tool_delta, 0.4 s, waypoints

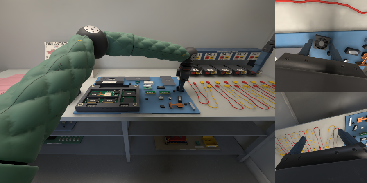R 505 153 375, 0 100 0, -100 0 0, 110. L 288 372 609, 0 100 0, -26 0 -96, 57. Head 0 33. Camera 1256, 0 56 83, 100 1 0

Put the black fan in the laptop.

R500499500500500500500 L501501509500500501500 E499500
